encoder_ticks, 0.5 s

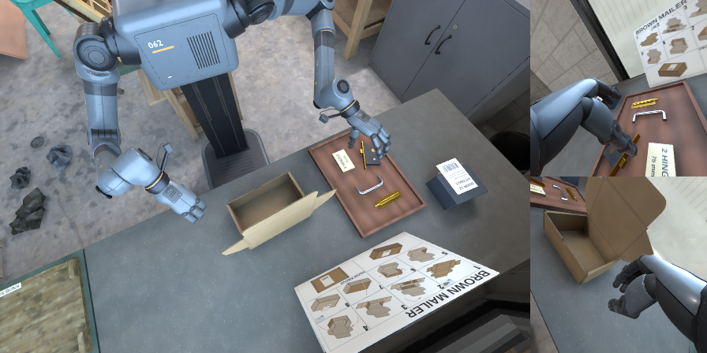R joints 13 32 -6 118 -136 85 173, 491 -123 968, 0 -1 -100, 82 57 0, 23, tips 17 27 123, 25 67 125, 6 67 125, -14 67 121. L joints -33 61 -2 122 -13 -47 94, 467 465 925, 41 10 -91, -73 -57 -39, 92, tips 16 8 123, 28 -101 125, 6 -101 125, -17 -101 121. Torso joints 693. Base. Camera 770 68 1690, -38 5 -92, 30 95 -7
2193,2407,1976,3387,499,3014,4011,23,17,27,123,25,67,125,6,67,125,-14,67,121,1669,2739,2024,3440,1899,1517,3118,92,16,8,123,28,-101,125,6,-101,125,-17,-101,121,693,0,0,2048

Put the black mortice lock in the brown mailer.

2193,2407,1976,3387,498,3013,4011,24,17,27,123,25,67,125,6,68,125,-15,67,121,1877,2765,1975,3358,2227,1147,3109,91,16,7,124,28,-100,125,6,-101,124,-17,-101,121,693,0,0,2048
